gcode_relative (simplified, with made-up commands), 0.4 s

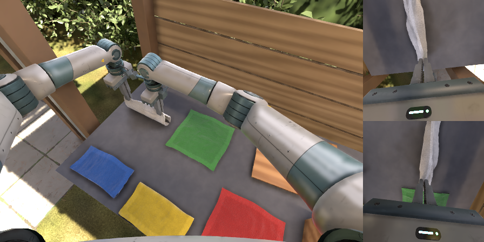R 644 100 110, 4 -2 -100, 87 -49 5, 4. L 735 262 109, 5 -3 -100, -87 49 -5, 4. Base. Head 0 54. Camera 131 2 757, 58 0 -82, 0 -100 0

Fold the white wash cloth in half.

T1 G91 G1 X-28.3 Y15.8 Z-21.9 A-2.0 B-3.4 C0.0 S0.0
T2 G91 G1 X-28.5 Y16.2 Z-22.3 A-1.9 B-3.6 C0.0 S0.0
